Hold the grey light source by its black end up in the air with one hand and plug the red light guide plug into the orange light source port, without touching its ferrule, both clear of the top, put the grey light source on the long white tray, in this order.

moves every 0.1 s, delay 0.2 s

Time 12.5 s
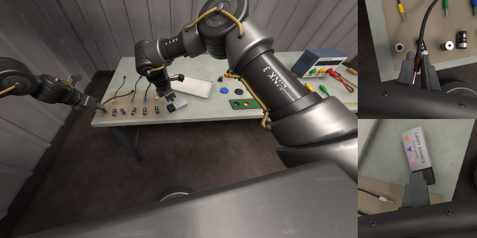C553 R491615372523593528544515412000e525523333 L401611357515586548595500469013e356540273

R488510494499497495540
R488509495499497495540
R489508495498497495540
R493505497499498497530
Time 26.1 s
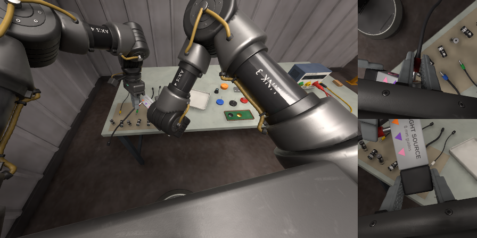C553 R473612347454554571571474566044e518520328 L448605348488596474434512574013e433517311

R497500496500495498500e491479486 L505498503
R496500494500495498500e479472474 L504497503501500499500
R496500494500495498500e475473469 L505497503
Re483482478 L506497504
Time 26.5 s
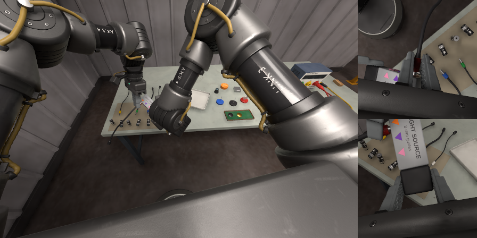C553 R472612347453555569569473567044e517517326 L449605350487596474434512574013e436517311

hold
hold
L505499503
hold
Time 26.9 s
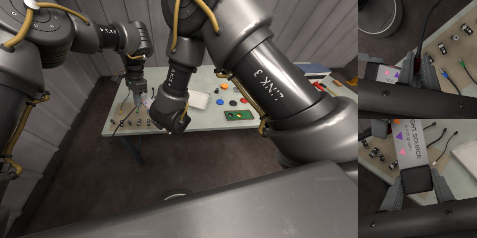C553 R473612347453555569568472568044e509510317 L451604351488596474434512574013e438517312

hold
hold
hold
L503499501
